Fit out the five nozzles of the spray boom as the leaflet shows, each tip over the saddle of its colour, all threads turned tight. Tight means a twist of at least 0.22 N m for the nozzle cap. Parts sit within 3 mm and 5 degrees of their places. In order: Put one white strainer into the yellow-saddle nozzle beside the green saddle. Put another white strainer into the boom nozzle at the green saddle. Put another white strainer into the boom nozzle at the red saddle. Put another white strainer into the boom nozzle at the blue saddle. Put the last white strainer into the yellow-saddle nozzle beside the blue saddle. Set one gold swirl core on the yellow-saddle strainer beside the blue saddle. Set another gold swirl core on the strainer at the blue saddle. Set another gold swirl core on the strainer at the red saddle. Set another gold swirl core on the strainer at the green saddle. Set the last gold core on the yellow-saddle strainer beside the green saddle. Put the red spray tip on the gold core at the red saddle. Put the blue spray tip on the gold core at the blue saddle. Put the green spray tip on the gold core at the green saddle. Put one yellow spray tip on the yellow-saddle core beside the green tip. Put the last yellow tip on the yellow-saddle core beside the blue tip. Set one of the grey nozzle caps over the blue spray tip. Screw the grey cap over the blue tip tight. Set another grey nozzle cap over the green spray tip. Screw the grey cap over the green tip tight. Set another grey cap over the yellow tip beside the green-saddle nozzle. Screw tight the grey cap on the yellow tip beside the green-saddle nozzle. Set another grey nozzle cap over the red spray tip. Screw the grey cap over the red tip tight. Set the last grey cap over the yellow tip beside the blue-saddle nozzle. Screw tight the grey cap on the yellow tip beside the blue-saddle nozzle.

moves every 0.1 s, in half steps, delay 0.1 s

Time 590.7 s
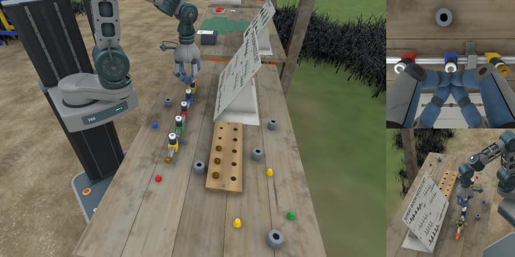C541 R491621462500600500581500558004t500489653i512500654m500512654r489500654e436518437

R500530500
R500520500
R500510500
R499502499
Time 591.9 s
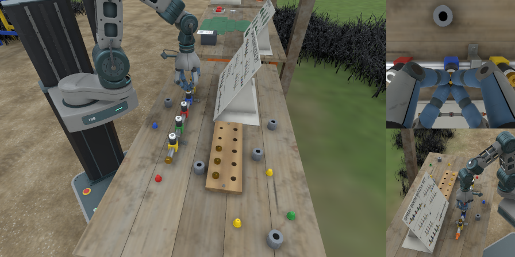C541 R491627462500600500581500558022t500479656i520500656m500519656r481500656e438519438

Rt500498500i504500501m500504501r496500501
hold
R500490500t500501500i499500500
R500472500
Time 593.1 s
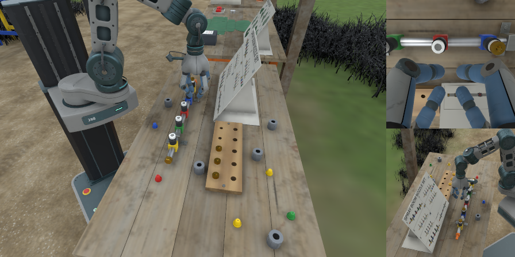C541 R500621438500600500581500558032t500474657i525500657m500525658r475500658e439519428

R537518396
R537518396
R537518396
R537518396
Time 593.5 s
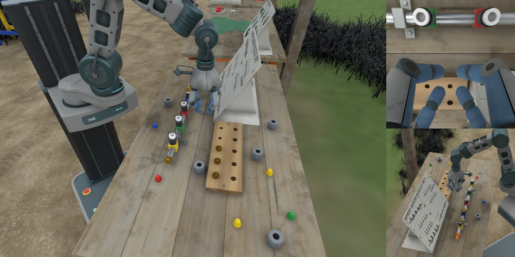C541 R509625414500600500581500558032t500474657i525500657m500525658r475500658e448523417

R537518399
R535518401
R529514415
R523510437
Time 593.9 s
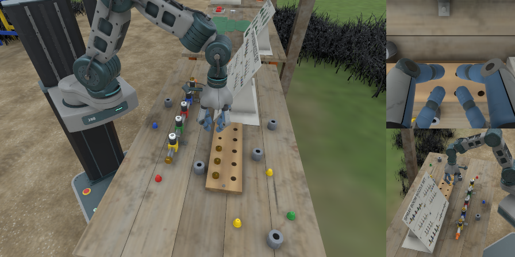C541 R517629393500600500581500558032t500474657i525500657m500525658r475500658e456529407

R515506464
R508502485
hold
hold
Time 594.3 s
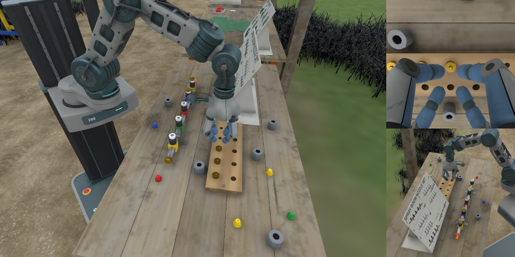C541 R520630386500600500581500558032t500474657i525500657m500525658r475500658e458531404

R499500501
hold
hold
R500518500
R500538500
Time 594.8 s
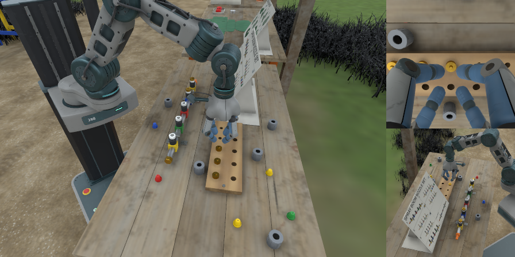C541 R519630386500600500581500558032t500474657i525500657m500525658r475500658e458531404

R500554500
R500558500
R499550501
R500536500
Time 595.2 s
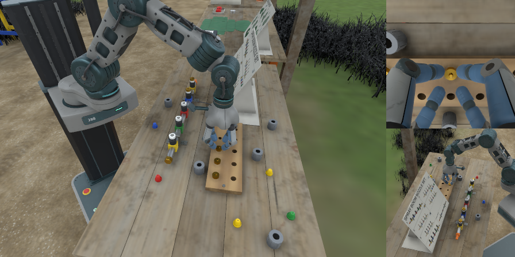C541 R519639386500600500581500558032t500474657i525500657m500525658r475500658e462535403

R500518500
Rm500501500
hold
hold
Rt500504500i496500500m500496500r504500500
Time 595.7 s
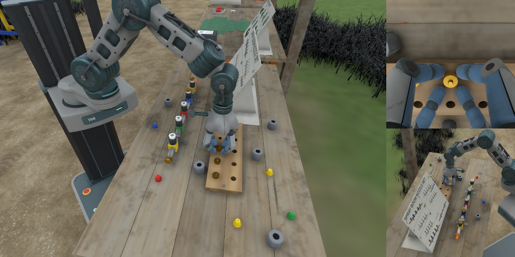C541 R520643387500600500581500558031t500475657i525500657m500525657r475500657e463536403

hold
Rt500505500i496500500m500496500r505500500
Rt500505500i496500500m500496500r505500500
Ri496500500m500496500r505500500
Rt500505500i496500500m500496500r505500500
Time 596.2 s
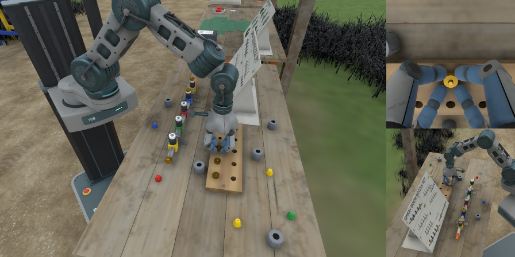C541 R520643387500600500581500558021t500480657i521500657m500520657r480500657e463536403

Rt500499500i495500500m500501500r505500500
Rt500508496i488500494m500487494r512500494
Rt500517491i475500485m500474485r525500485
Rt500523486i466500476m500465476r534500475
R499500501m500467477
